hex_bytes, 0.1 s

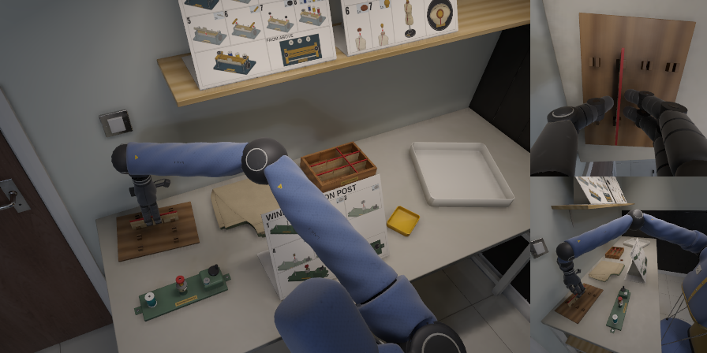R -399 1125 909, 0 100 -1, 29 -1 -96, 16, tips 0 -20 176, 15 18 178, -15 18 178. Base. Camera 1184, 0 71 70, 100 0 0

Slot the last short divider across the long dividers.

800800800800800800F3B8008208008007E18008007E67FF800800800
